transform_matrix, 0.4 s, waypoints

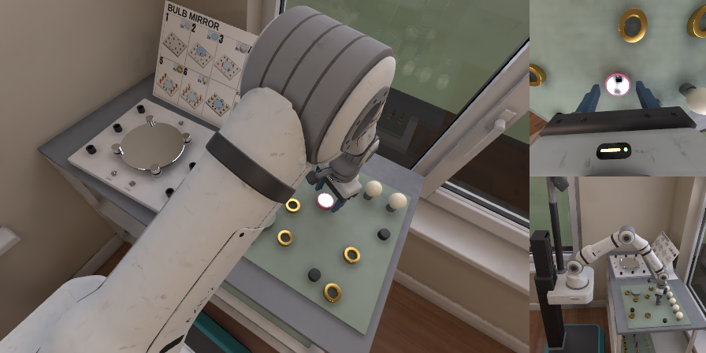R 640 -82 40, 1 0 -100, 44 90 0, 66. Base. Camera 205 -106 671, 50 26 -82, 56 -82 8
matrix: -0.898 0.440 0.008 0.640 0.440 0.898 -0.001 -0.082 -0.007 0.003 -1.000 0.040; gripper: 0.066
base: 0.000 0.000 0.000

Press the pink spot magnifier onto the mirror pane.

matrix: -0.898 0.440 0.008 0.640 0.440 0.898 -0.001 -0.082 -0.007 0.003 -1.000 0.020
